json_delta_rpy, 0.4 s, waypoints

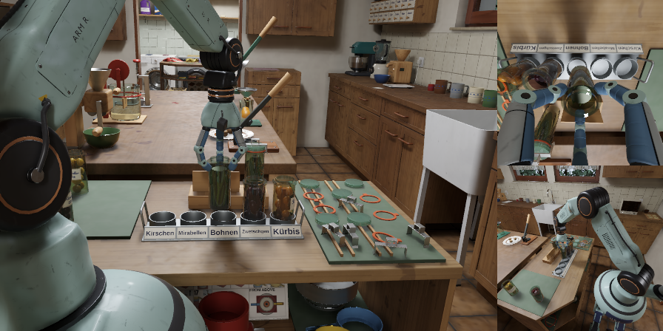R -288 -497 167, 0 -1 -100, 87 -50 1, 49, tips 0 -30 146, 28 16 146, -29 17 146. Base. Camera -261 451 465, -9 -95 -30, -100 9 3

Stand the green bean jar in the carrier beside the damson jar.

{"arm": {"position": {"x": -10.3, "y": 7.2, "z": -9.7}, "rotation": {"roll": 0.4, "pitch": 0.2, "yaw": 0.0}, "grip": 0.24, "thumb": {"thumb_x": 0.0, "thumb_y": 13.7, "thumb_z": -4.8}, "index": {"index_x": -18.2, "index_y": -10.3, "index_z": -7.1}, "middle": {"middle_x": 18.9, "middle_y": -9.7, "middle_z": -7.2}}, "base": {"forward": 0.1, "left": 0.0, "turn_left": 0.0}}
